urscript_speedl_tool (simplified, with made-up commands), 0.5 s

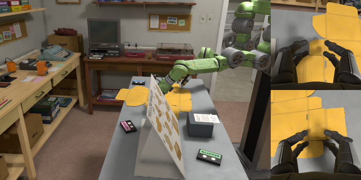R 320 581 1477, -58 81 -1, 18 14 97, 44, tips 18 -30 146, 18 30 146, -18 30 146, -18 -30 146. L 107 579 1210, -55 81 22, 18 -14 97, 45, tips 18 31 146, 18 -31 146, -18 -31 146, -18 31 146. Base. Camera 1522, 0 40 92, 100 -1 0

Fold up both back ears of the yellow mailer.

right: speedl(in_tool([-0.021, 0.007, 0.033, -0.01, 0.00, 0.01]), a=5)
right: rq_move(165)
right: set_thumb([0.000, 0.000, 0.000])
right: set_index([0.000, 0.000, 0.000])
right: set_middle([0.000, 0.000, 0.000])
right: set_ring([0.000, 0.000, 0.000])
left: speedl(in_tool([-0.024, -0.003, 0.038, 0.01, -0.02, -0.02]), a=5)
left: rq_move(163)
left: set_thumb([0.000, 0.000, 0.000])
left: set_index([0.000, 0.000, 0.000])
left: set_middle([0.000, 0.000, 0.000])
left: set_ring([0.000, 0.000, 0.000])
set_base([0.000, 0.000, 0.000])
